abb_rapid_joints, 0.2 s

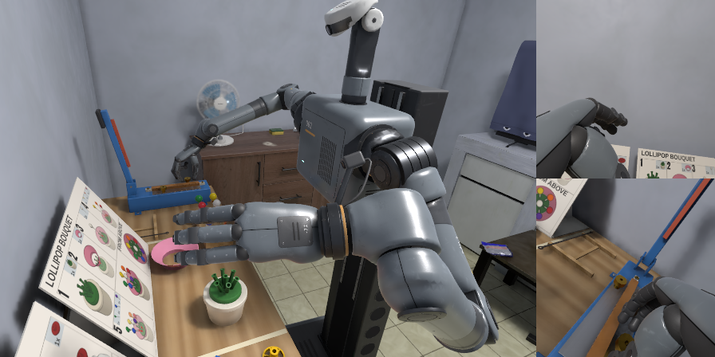R joints -43 85 19 110 96 -33 -7, 429 -506 874, -1 14 -99, 99 13 1, 35, tips 17 21 123, 26 72 125, 6 72 124, -13 41 66. L joints -12 37 46 126 -90 65 -155, 440 320 1174, 44 -73 -52, -89 -30 -34, 96, tips 17 13 122, 29 -106 123, 6 -107 125, -18 -107 121. Torso joints 654. Base. Camera 505 668 1415, -31 -85 -42, -95 32 5
T_ROB_R: MoveAbsJ [-42.9,85.0,19.4,109.9,95.9,-32.9,-7.1], vmax, fine, tool0;
T_ROB_R: g_MoveTo 34.7;
T_ROB_R: Set_thumb [16.9,20.5,123.5];
T_ROB_R: Set_index [25.8,71.5,124.6];
T_ROB_R: Set_middle [5.6,71.9,124.5];
T_ROB_R: Set_ring [-13.2,40.6,66.2];
T_ROB_L: MoveAbsJ [-12.5,36.7,45.6,126.0,-90.2,64.6,-155.1], vmax, fine, tool0;
T_ROB_L: g_MoveTo 96.0;
T_ROB_L: Set_thumb [16.8,12.6,122.0];
T_ROB_L: Set_index [29.1,-106.0,123.5];
T_ROB_L: Set_middle [5.6,-106.9,124.6];
T_ROB_L: Set_ring [-18.0,-107.0,121.0];
Set_torso [654.4];
Set_base [0.0,0.0,0.0];

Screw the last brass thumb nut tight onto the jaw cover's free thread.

T_ROB_R: MoveAbsJ [-48.0,87.0,20.3,113.1,83.9,-28.5,-0.3], vmax, fine, tool0;
T_ROB_R: g_MoveTo 32.9;
T_ROB_R: Set_thumb [16.8,22.0,123.5];
T_ROB_R: Set_index [25.8,71.4,124.8];
T_ROB_R: Set_middle [5.6,72.0,124.4];
T_ROB_R: Set_ring [-13.2,40.7,65.9];
T_ROB_L: MoveAbsJ [-12.3,36.9,45.8,125.8,-90.0,64.8,-155.0], vmax, fine, tool0;
Set_torso [653.0];
Set_base [0.2,0.0,0.1];
